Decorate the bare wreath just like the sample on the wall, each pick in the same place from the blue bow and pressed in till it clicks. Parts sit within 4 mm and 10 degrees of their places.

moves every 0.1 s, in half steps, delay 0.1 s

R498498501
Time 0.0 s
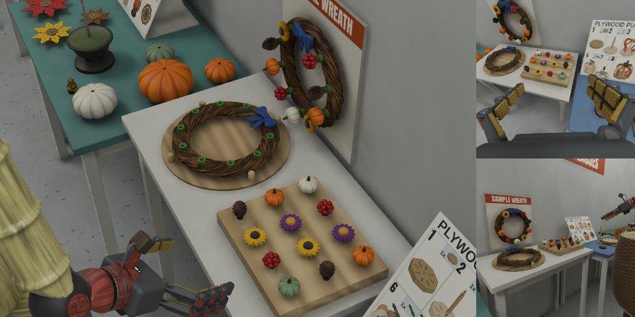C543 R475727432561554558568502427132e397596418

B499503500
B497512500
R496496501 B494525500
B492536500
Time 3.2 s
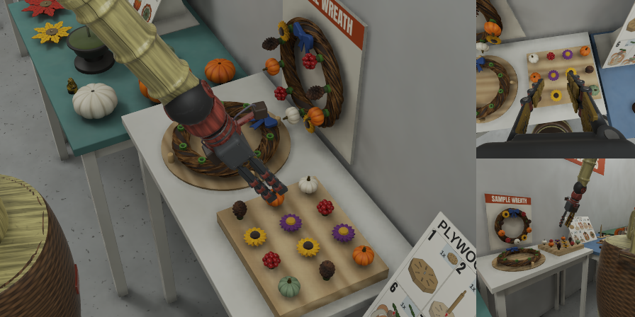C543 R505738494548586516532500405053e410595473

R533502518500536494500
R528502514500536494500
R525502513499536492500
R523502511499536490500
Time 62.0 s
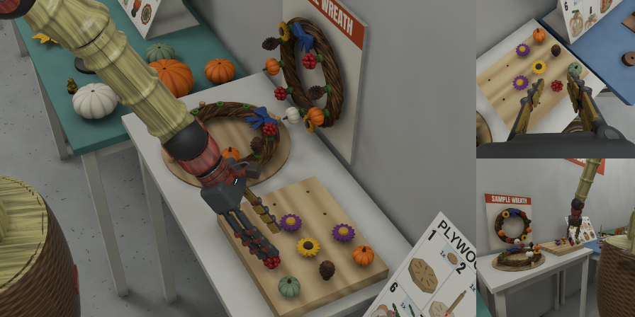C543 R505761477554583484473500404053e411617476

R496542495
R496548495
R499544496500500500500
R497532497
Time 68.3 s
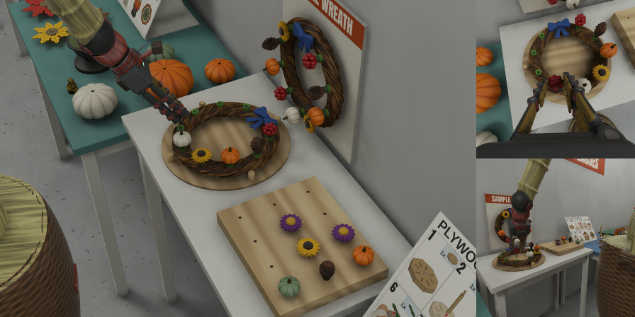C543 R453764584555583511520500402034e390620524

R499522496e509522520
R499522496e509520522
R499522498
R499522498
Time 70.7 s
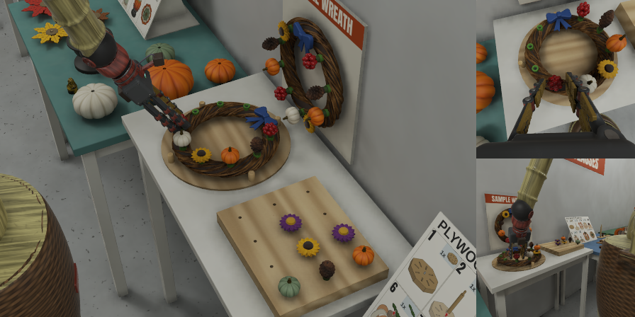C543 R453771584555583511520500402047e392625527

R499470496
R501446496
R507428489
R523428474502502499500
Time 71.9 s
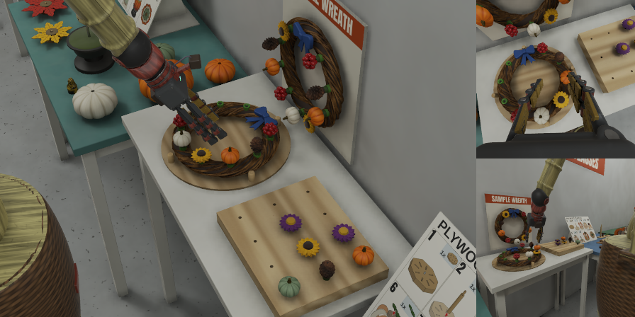C543 R476756558556583507512500401059e399613508

R572502417499508498500
R572500419501508497500
R570500420501508497500
R570500420499508496500
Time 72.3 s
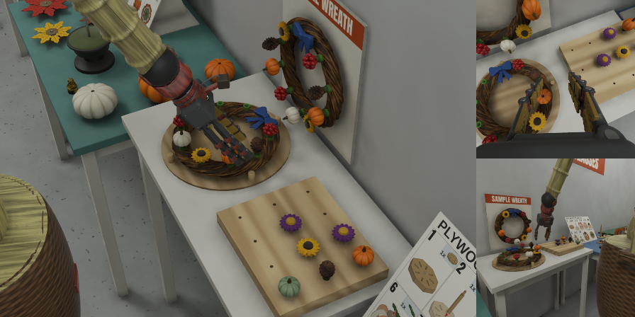C543 R491757542557582505507501400059e406615501

R570500420499508496500
R572500419499508498500
R572500417499508498500
R572500419499508498500
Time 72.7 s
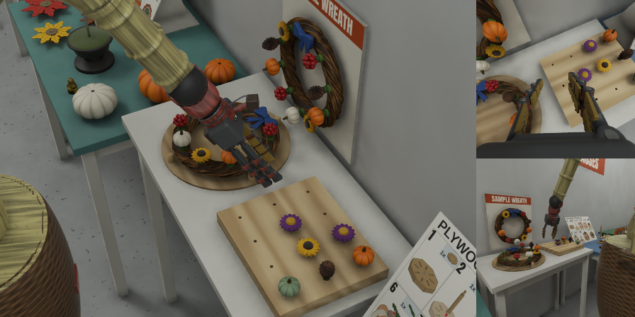C543 R509758523558582501501500400059e413617494

R570502420499508498500
R572500419499508498500
R572500419499508498500
R570500420501508497500
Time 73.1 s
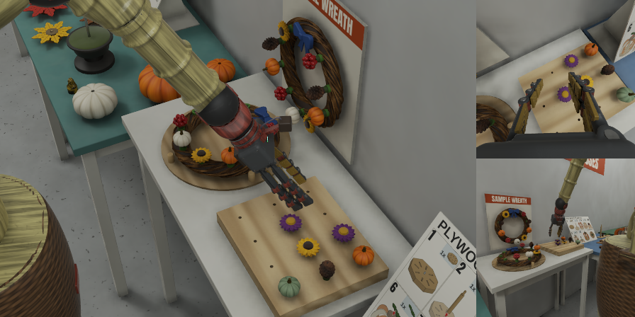C543 R524759506558581498496500400059e422620488

R570500420501510496500
R572500419499508496500
R571500422499508498500
R566502426499508498500
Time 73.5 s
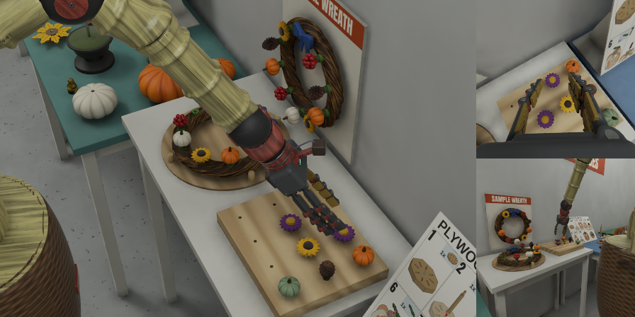C543 R539760490559581494490500400059e432623481

R558500434499508498500
R543498450
R525496468
R508496487499502498500
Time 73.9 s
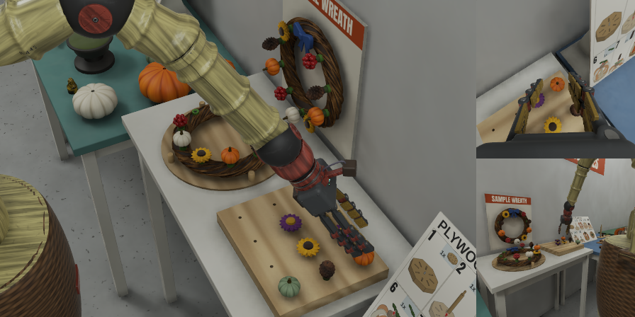C543 R550761478558581492486500401059e441626475

hold
R498494501
hold
hold
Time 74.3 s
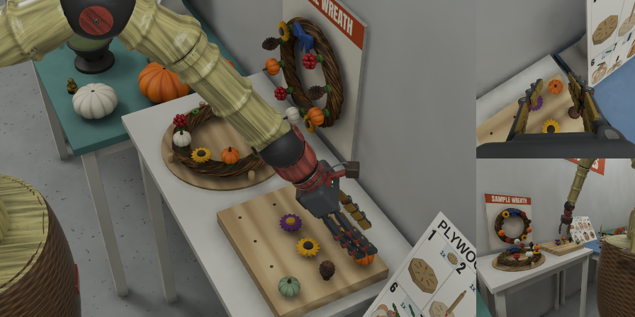C543 R551760477559580491485500401059e442626475

hold
hold
hold
R496498499
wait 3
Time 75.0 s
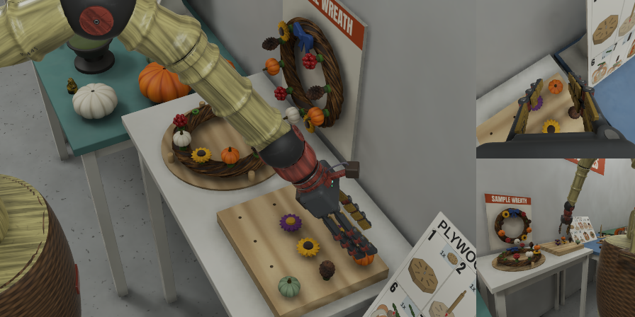C543 R551760477559580491485500401059e442626475

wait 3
R497504499
R497514499
R496530499
R496542501500498500500
R496546501
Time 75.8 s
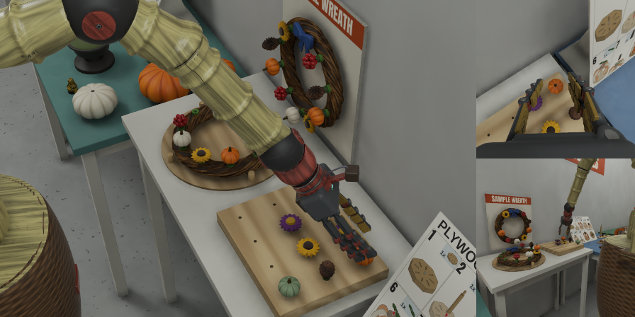C543 R551764477559580491485500401059e442629475

R497542499
R497532497
R497520497
R497508499
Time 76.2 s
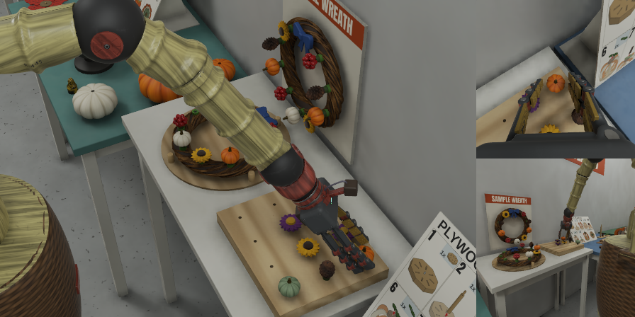C543 R551773477559581492486500401059e444637475

hold
hold
R497496499499500498460
R497496499499500498460
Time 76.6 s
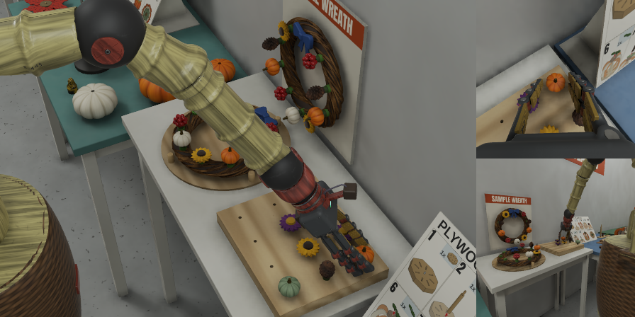C543 R551774477559580492486500401059e443639475

R497496499500500500460
hold
hold
R497498499502500499460
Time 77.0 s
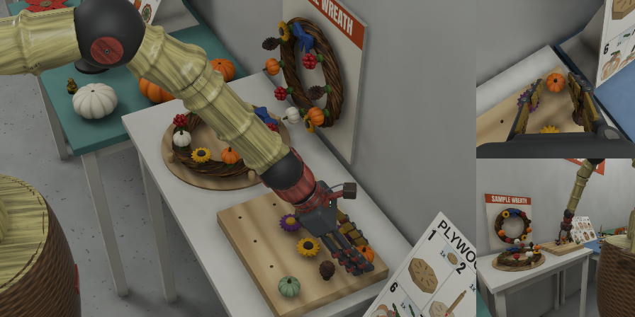C543 R551774477559580491486500401054e443639475

R497496499502500499460
R497496497500500500490
R497496497500500500490
R497498499500500500490
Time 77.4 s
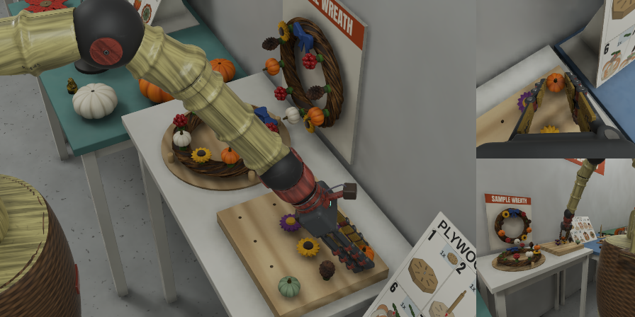C543 R551774477559580492486500401041e443639475

R497496499
R497486499
R497474499
R497460499
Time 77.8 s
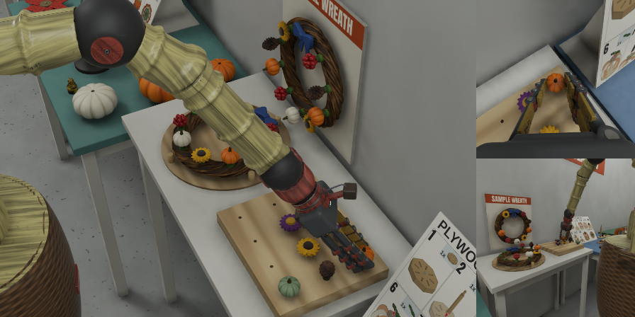C543 R551774477559580492486500401041e443638475

R496452499
R497434499
R495422504500500500500
R486428515500498500500
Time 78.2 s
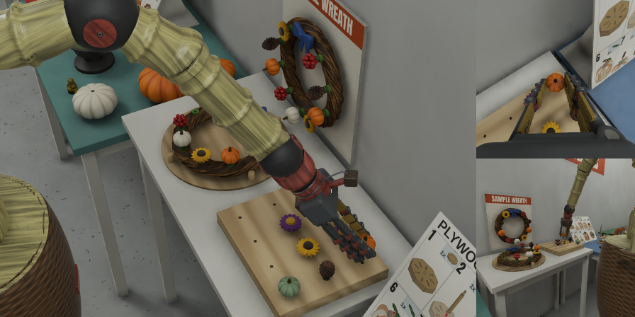C543 R551766477559580492486500401041e442630475

R471448533500496500500
R455470555500490500500
R442484572500486500500
R433496583500482500500
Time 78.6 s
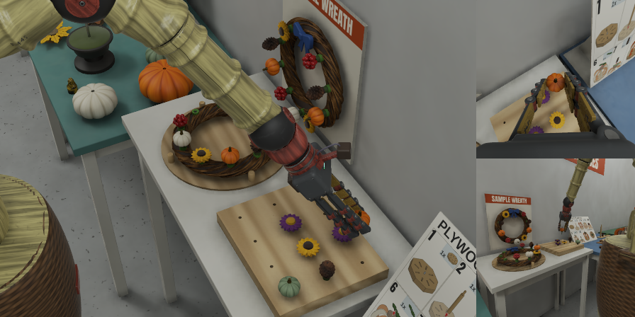C543 R548753482560580493488500401041e436619477

R431498586500482500500
R429498585501484502500
R431496584501484502500
R433496583501482502500
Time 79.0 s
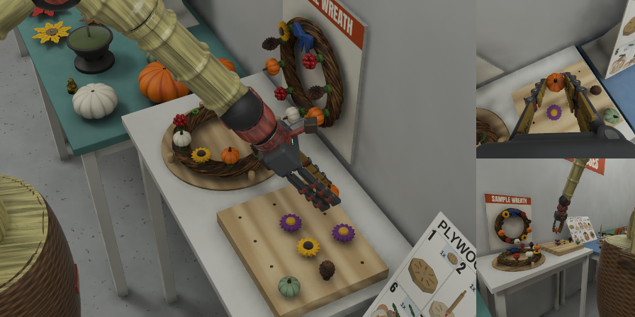C543 R533752502560580500501500400041e425618483

R433498583503482501500
R431496584503484501500
R431496584500484500500
R433496585500484500500
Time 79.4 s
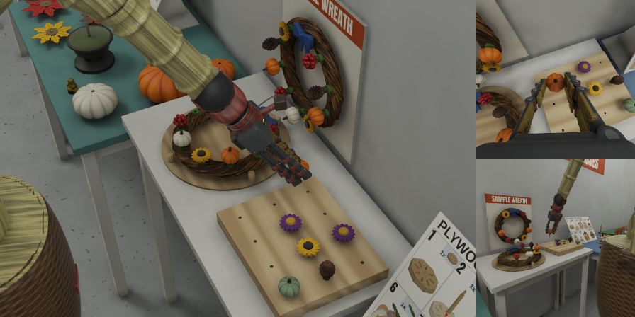C543 R519752520559580508513500401041e416617488

R433498585503482501500
R433496585503482501500
R433494583501484502500
R433494583500484500500
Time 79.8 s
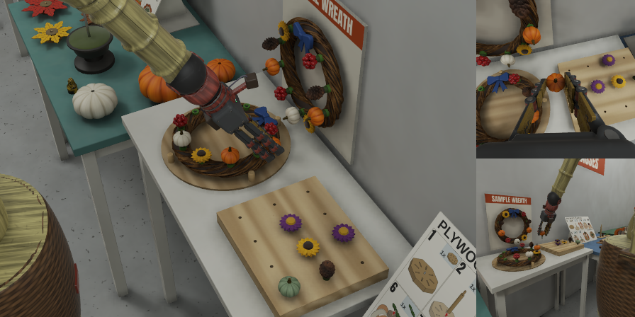C543 R505752539558580515525500403041e408616494

R433496583500482500500
R433496585503482501500
R433494585503484501500
R433496583503484501500
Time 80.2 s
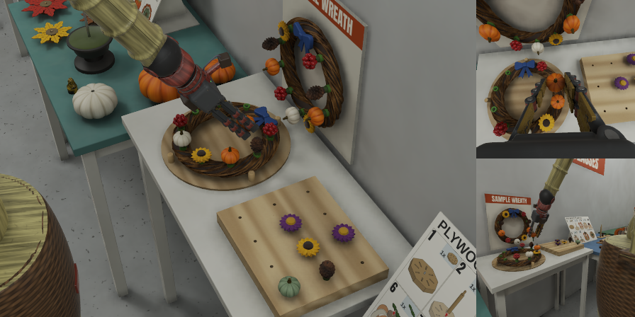C543 R492751557556580521536499407041e403615500

R433496583500482500500
R433494585500482500500
R433494585501484502500
R433496583503484501500
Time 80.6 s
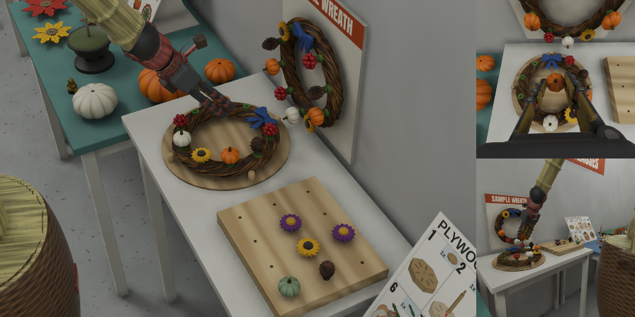C543 R478751575554580527546499411041e398615507

R435498578503484501500
R447500564502484499500
R461504547500486500500
R473518532e504518530
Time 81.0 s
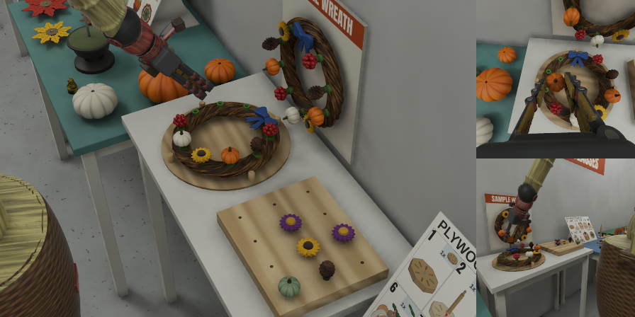C543 R466751591550580532554500416041e394615514

R480530521e507526534
R489536510
R494526502
R497510499
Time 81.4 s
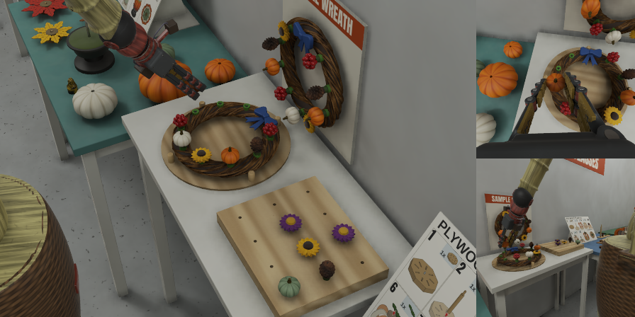C543 R461756597549580534558499419041e394619519

hold
hold
hold
hold
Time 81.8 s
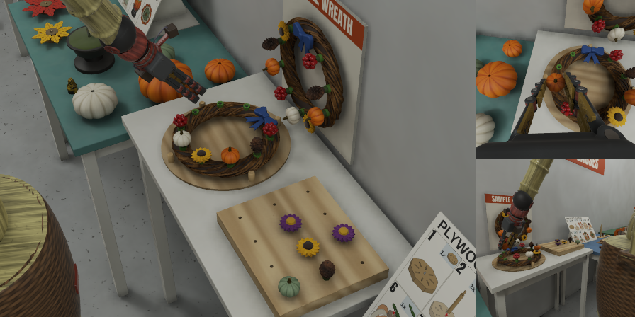C543 R461759598549580535558500419041e394621519

hold
R501496496
hold
hold
hold
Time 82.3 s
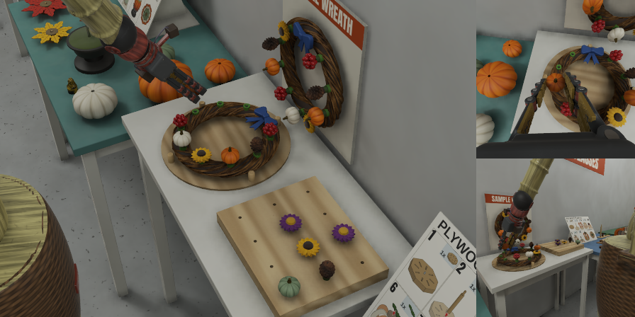C543 R461759598549580535558500419041e395621519

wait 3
R497504499
R497514499
R497524499
R499530498
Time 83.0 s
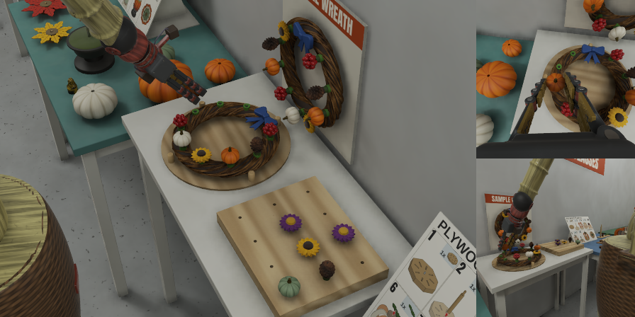C543 R461761598549580534558500419041e395622519

R499528498
R497524497
R497520497
R497520497
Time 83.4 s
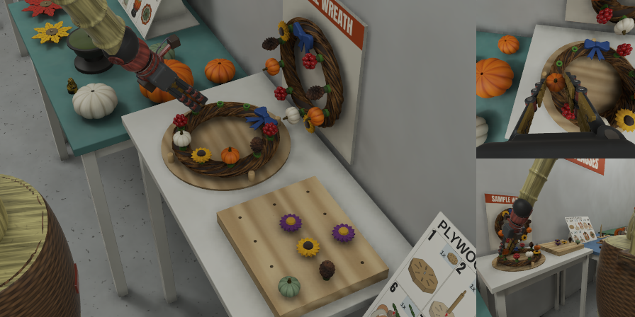C543 R461767598549580534558499419041e396628521

R499522496
R499522496
R499518496
R496522495498500501500
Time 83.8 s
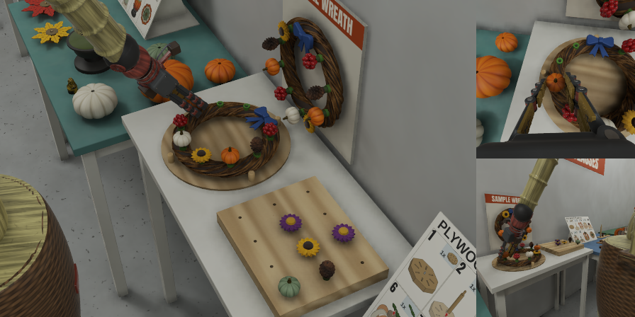C543 R461771598549580535558500419041e396632521

R497514497
R497504497
R497492497
R497482497
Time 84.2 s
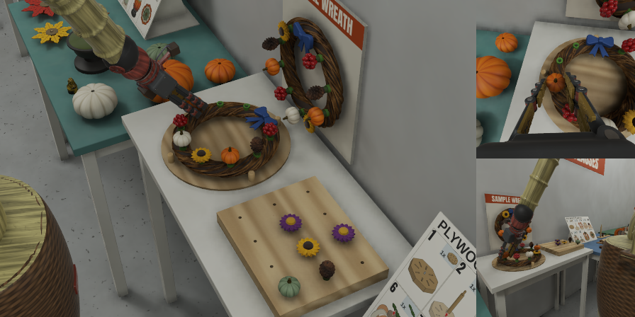C543 R461772598549580535558499419041e396632522

hold
R499484496
hold
hold
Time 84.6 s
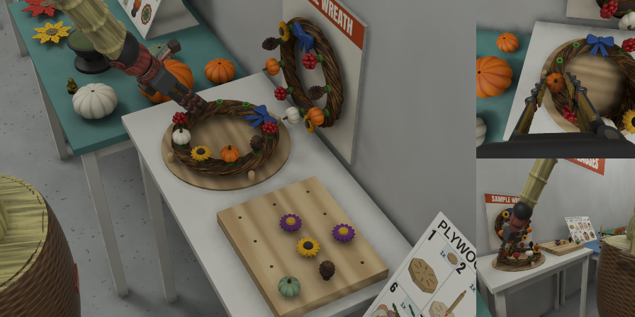C543 R461770598548580535558500419041e396630521

R499494496
R499496496
R499504496
R499510496499500498512
hold
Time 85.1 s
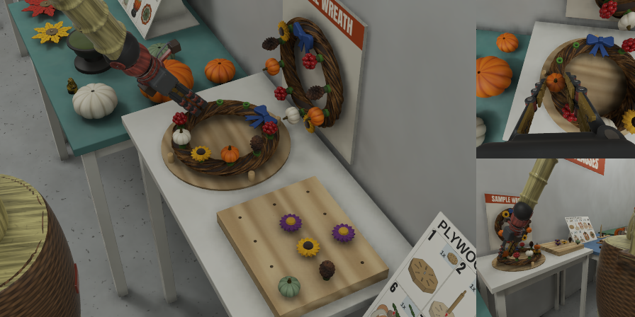C543 R461770598548580535558500419041e396630521

hold
hold
hold
hold
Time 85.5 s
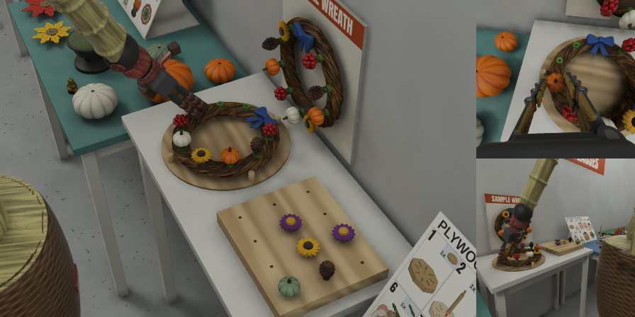C543 R461772598549580534558499419045e396631521

hold
hold
R497494499
R499482498
R499464496
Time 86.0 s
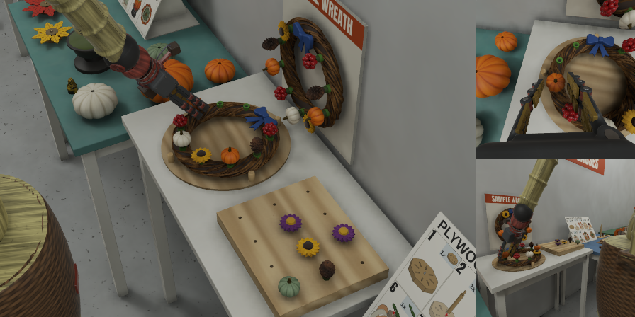C543 R461771598549580534558499419053e396631521

R502436493
R505424484
R517432467500504500500
R529454446500510500495
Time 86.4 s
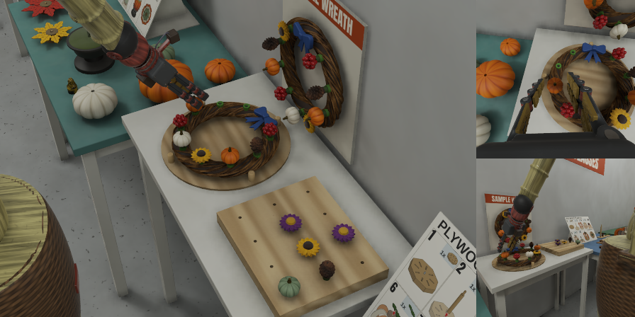C543 R462761597549580535558499419053e395623518

R543476425500518500500
R550492410500522500500
R553502400498524501500
R553502400500522500500
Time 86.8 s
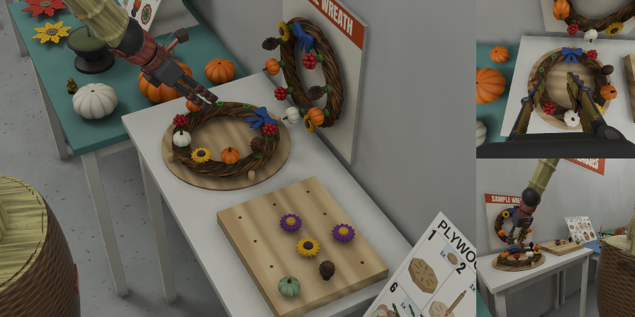C543 R468755585551580531551500414051e396617511

R552502401499522498500
R551500399499522498500
R552502401498522501500
R553502400498522501500
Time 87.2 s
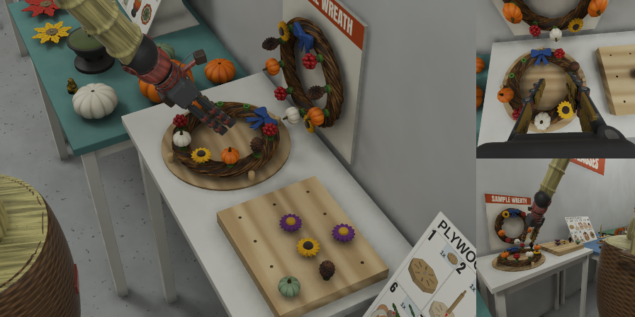C543 R481756562556580521536500407048e399617503

R554502402499522498500
R552502401499522498500
R550502401500522500500
R552502401500522500500
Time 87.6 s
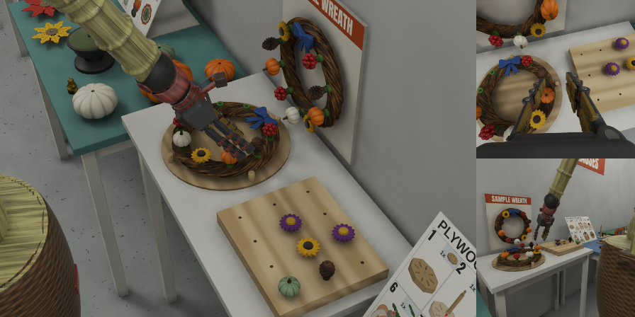C543 R492757542558580513521500402048e403618496

R553502400499522498500
R552502401497522499500
R552500403497522499500
R552502403500522500500
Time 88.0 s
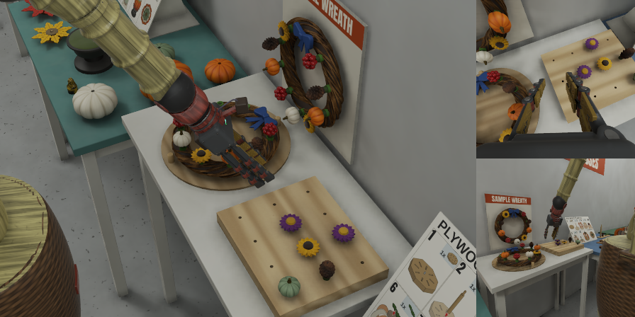C543 R502758524559580505508501400048e408619490

R552502403500522500500
R553500400499522498500
R553500400497522499500
R552502401497522499500
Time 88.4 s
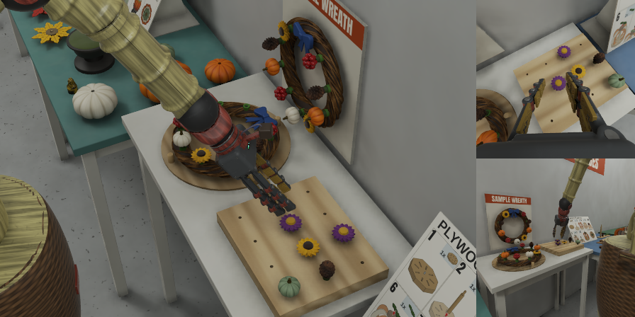C543 R515759502559581495491501400048e415620484

R552502403499522498500
R551502405499520498500
R548500410500518500500
R540498424500518500500
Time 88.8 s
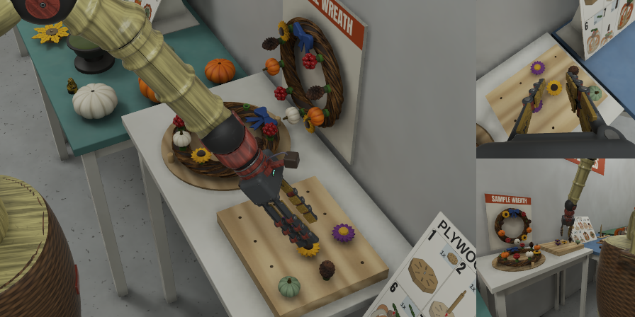C543 R526760481558581486476501403048e423622478

R528498444499514498500
R515498468497508499500
R506496485
hold
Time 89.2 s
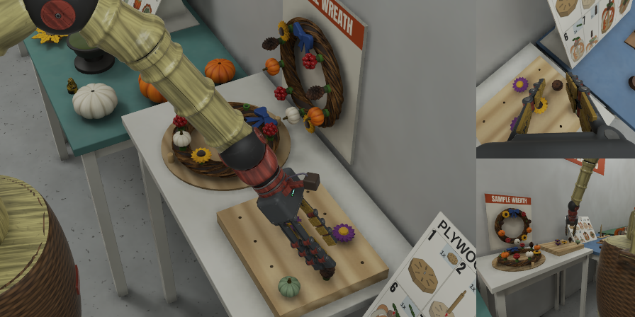C543 R532761469556581481467501406048e429623474

R497498499
hold
hold
hold
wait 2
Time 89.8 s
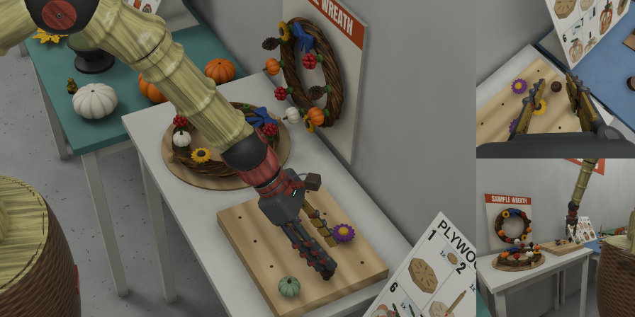C543 R533761468556581480467500406048e430623474

hold
R497504499
R496512499
R496526499
R497536499
R497542497
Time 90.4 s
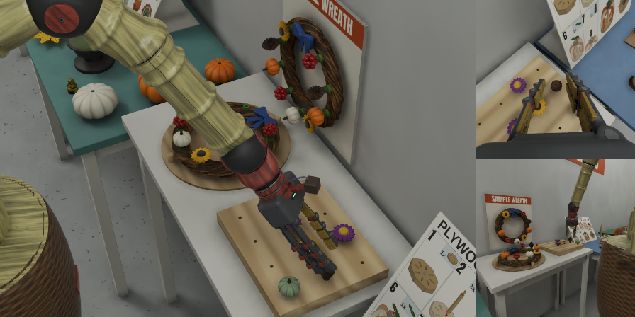C543 R533764469556581480467500406048e430625474

R497538497
R495528497
R496516499
R497504499
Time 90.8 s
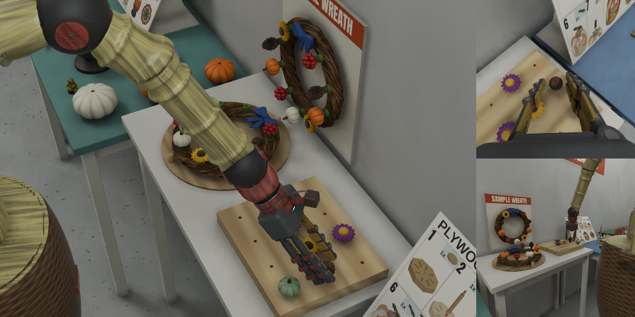C543 R532772468556581480467500406048e432632474

R497500499
hold
R497498499500500500460
R499496498500500500460
R497496499500500500460
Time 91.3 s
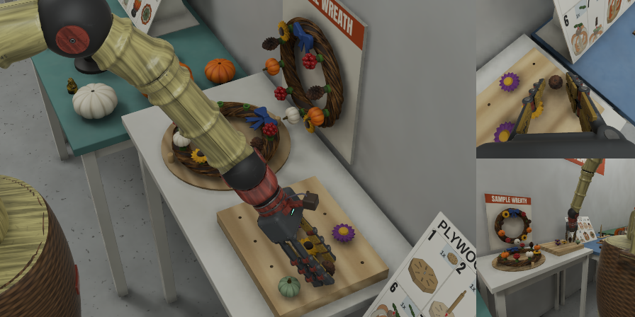C543 R532773468556581480467500406048e432633474

hold
R497498499
R499498498499500498460
R499498498500500500460
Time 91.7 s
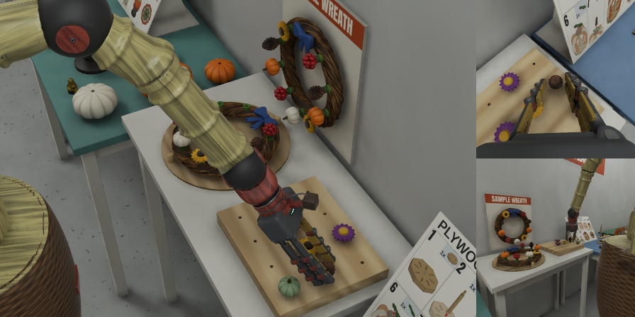C543 R532773469556581480467500406040e432633474

R497496499
hold
hold
R497494499
